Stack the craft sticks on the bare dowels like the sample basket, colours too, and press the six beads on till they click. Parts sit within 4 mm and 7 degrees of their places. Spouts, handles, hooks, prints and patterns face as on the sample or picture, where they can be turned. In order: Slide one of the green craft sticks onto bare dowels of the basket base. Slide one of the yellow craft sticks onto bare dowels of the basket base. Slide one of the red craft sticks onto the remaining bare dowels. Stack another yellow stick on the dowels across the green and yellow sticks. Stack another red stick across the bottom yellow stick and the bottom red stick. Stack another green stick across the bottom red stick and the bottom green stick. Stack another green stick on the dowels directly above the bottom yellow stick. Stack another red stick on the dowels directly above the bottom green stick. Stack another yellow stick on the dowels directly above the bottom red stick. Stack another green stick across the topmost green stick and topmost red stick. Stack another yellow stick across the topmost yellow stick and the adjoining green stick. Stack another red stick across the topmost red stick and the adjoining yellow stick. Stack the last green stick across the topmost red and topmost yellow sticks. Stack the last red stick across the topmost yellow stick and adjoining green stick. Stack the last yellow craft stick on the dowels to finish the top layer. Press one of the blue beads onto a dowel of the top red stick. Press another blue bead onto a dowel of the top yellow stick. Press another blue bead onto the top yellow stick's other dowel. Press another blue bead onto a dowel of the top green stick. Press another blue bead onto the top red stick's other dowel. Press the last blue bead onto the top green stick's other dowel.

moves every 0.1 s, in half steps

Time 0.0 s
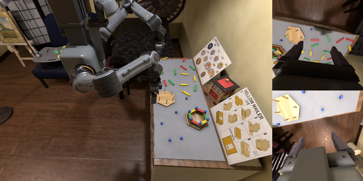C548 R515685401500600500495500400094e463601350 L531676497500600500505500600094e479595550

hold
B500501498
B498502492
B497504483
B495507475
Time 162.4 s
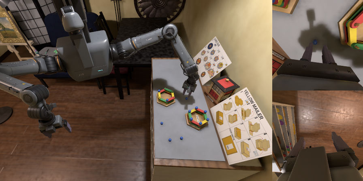C548 R383685339500600500404500471094e318600372 L590737446499600500416499554034e545615478

L513512497
hold
hold
hold
L499510498
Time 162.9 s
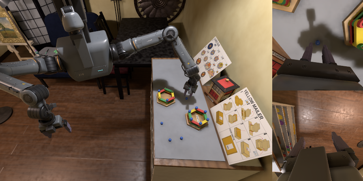C548 R383685339500600500404500471094e318600372 L593740445500600500416500554034e545617477

L499520498500502500500
L497530497
L499534498
L500530498
L500520500
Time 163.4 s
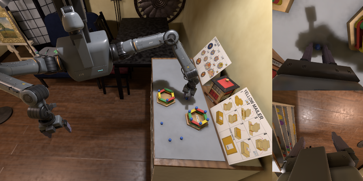C548 R383685339500600500404500471094e318600372 L592748445500600500416500555034e547623476

L500510500
hold
hold
L500500500500500500466
hold
hold
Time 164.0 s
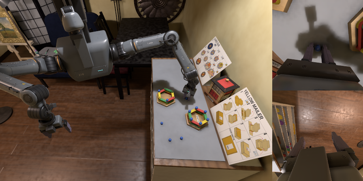C548 R383685339500600500404500471094e318600372 L592749445500600500416500555030e547624476

hold
hold
hold
L500498500
L500486500
L498470500
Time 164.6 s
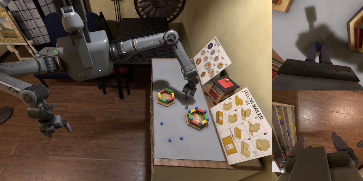C548 R383685339500600500404500471094e318600372 L592746445500600500416500555017e547623476

L490448498
L474432497
L446436494
L421454492
L405470490
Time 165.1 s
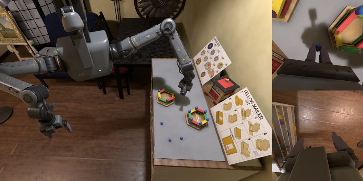C548 R383685339500600500404500471094e318600372 L581732443500600500416500555017e541607480

L402478489
L402482489
L402482487
L402486487
L402492487
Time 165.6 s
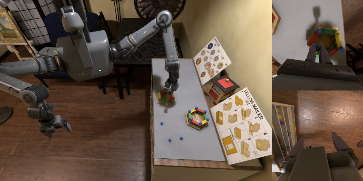C548 R383685339500600500404500471094e318600372 L554727441500600500416500555017e535598484

L406500488
L416506491e498498491
L438506492
L462504495
L482504498
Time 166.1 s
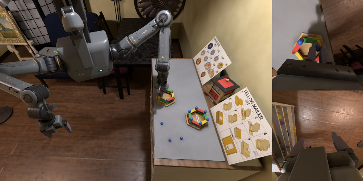C548 R383685339500600500404500471094e318600372 L534728438500600500416500555017e535597483

hold
hold
hold
L498506500
L497512497
L499514498500498498500
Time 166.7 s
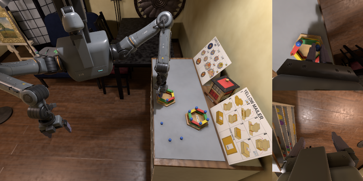C548 R383685339500600500404500471094e318600372 L533730438500600500416500555017e536599482

L500514500
L500516500500500500500
L500518500
L500518500
L500518500
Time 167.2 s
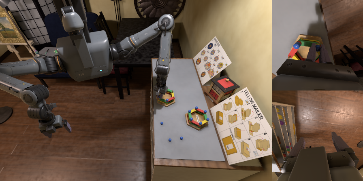C548 R383685339500600500404500471094e318600372 L533734438500600500416500554017e538602481

L500518500
L498522500
L498522500
hold
hold
L498510500
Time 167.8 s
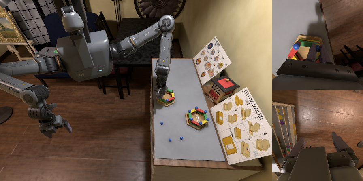C548 R383685339500600500404500471094e318600372 L533734438500600500416500554017e539604481

L498502500500500500517
L498500500
hold
hold
hold
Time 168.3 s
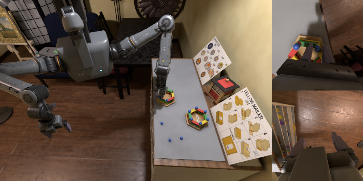C548 R383684339500600500404500471094e318600372 L533734438500600500416500554034e539603481

hold
L500498500
L502486500
L501474496500498500500
L500464475500488500500
L500464452500478500500e494486484
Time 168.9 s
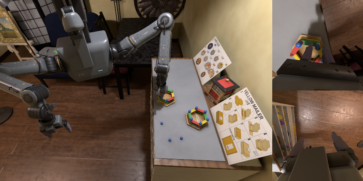C548 R383685339500600500404500471094e318600372 L533729436500600500414500551034e537600481

L502484426500474500500e510510459
L501510407500474500500e523534434
L499522399500474500500e521538419
L501522399500474500500e507530409
L501522399498474500500e497524406
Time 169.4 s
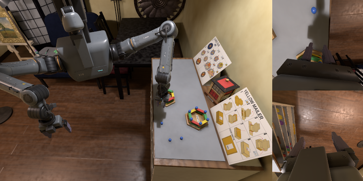C548 R383685339500600500404500471094e318600372 L533731412500600501404500528034e540606462

L498526401498476500500
L499532407498476501500
L498534419498478501500
L500528442500484500500
L501520465500490500500
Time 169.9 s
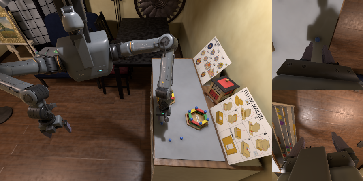C548 R383685339500600500404500471094e318600372 L533739389500600501400500507034e536614440

L502510484
hold
hold
hold
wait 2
L500500502
